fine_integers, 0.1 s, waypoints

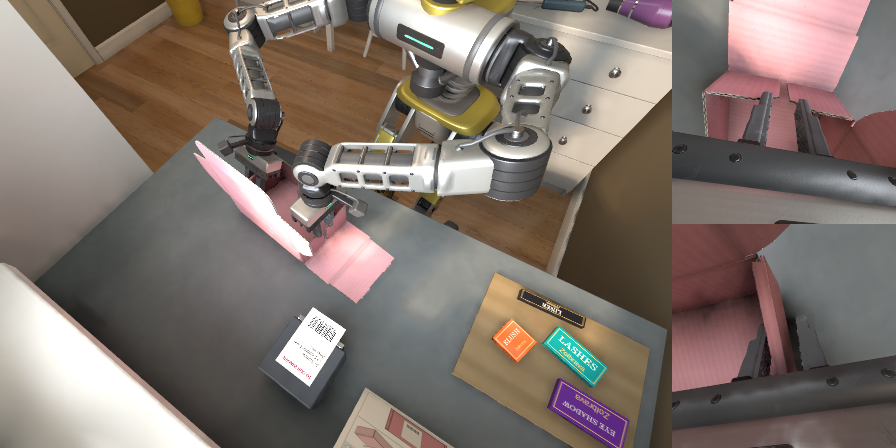R 522 -152 786, 48 3 -87, 6 -100 0, 26. L 487 72 835, 2 -1 -100, 100 6 1, 26. Base. Camera 695 360 1459, -32 -38 -87, -70 71 -5
52246,-15223,78591,-30253,-824,-7811,2648,48712,7204,83507,21461,22730,85,2583,0,0,0

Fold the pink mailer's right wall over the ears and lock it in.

52357,-15239,78449,-30239,-822,-7913,2627,48588,7328,81948,21602,22792,-10,3002,0,4,0
